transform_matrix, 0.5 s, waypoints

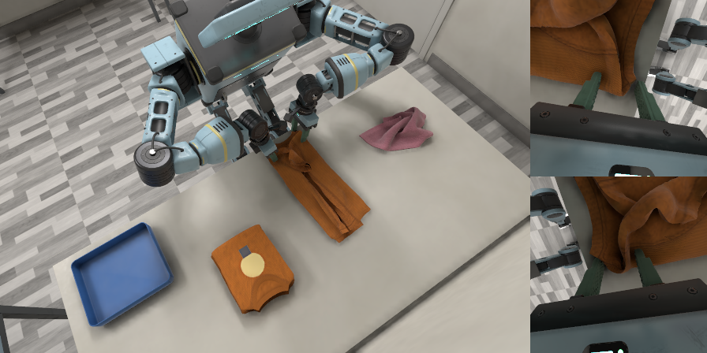R 367 -77 16, 6 21 -98, 100 0 6, 48. L 355 57 16, 7 -21 -98, -100 1 -7, 52. Base. Camera 868 -329 999, -40 17 -90, 52 85 -7
right matrix: -0.017 0.998 0.061 0.367 0.978 0.004 0.207 -0.077 0.206 0.064 -0.976 0.016; gripper: 0.048
left matrix: -0.023 -0.997 0.069 0.355 -0.978 0.008 -0.210 0.057 0.209 -0.072 -0.975 0.016; gripper: 0.052
base: 0.000 0.000 0.000

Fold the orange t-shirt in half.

right matrix: -0.017 0.998 0.060 0.384 0.978 0.005 0.210 -0.076 0.210 0.062 -0.976 0.015; gripper: 0.039
left matrix: -0.026 -0.997 0.073 0.374 -0.977 0.010 -0.213 0.057 0.212 -0.077 -0.974 0.015; gripper: 0.043
